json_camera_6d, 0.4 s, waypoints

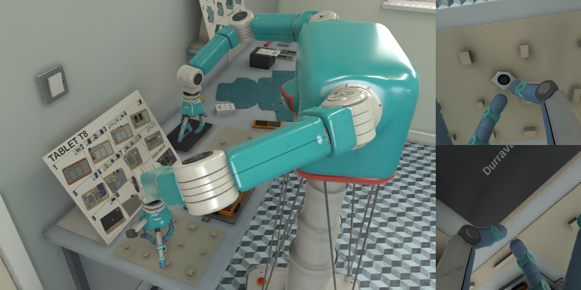R -91 -57 1418, 1 83 56, 90 24 -37, 10, tips 0 -12 123, 96 0 108, 0 12 123, -96 0 109. L -158 257 1033, 2 82 57, -97 15 -17, 8, tips 0 11 123, 96 0 108, 0 -11 123, -96 0 108. Base. Camera 837, -1 -82 -57
{"right": {"position": [-0.091, -0.057, 1.418], "rotation": [0.443, -0.509, 0.738, 0.896, 0.240, -0.373], "gripper": 0.010, "thumb": [0.000, -0.012, 0.123], "index": [0.096, 0.000, 0.108], "middle": [0.000, 0.012, 0.123], "ring": [-0.096, 0.000, 0.109]}, "left": {"position": [-0.158, 0.257, 1.033], "rotation": [0.225, 0.554, -0.802, -0.974, 0.146, -0.173], "gripper": 0.008, "thumb": [0.000, 0.011, 0.123], "index": [0.096, 0.000, 0.108], "middle": [0.000, -0.011, 0.123], "ring": [-0.096, 0.000, 0.108]}, "base": [0.000, 0.000, 0.000]}

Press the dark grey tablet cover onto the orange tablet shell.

{"right": {"position": [-0.128, -0.090, 1.482], "rotation": [0.452, -0.505, 0.735, 0.892, 0.249, -0.377], "gripper": 0.010, "thumb": [0.000, -0.011, 0.123], "index": [0.096, 0.000, 0.108], "middle": [0.000, 0.012, 0.123], "ring": [-0.096, 0.000, 0.108]}, "left": {"position": [-0.158, 0.257, 1.033], "rotation": [0.225, 0.554, -0.802, -0.974, 0.146, -0.173], "gripper": 0.009, "thumb": [0.000, 0.011, 0.123], "index": [0.095, 0.000, 0.109], "middle": [0.000, -0.011, 0.123], "ring": [-0.097, 0.000, 0.109]}, "base": [0.000, 0.000, 0.000]}
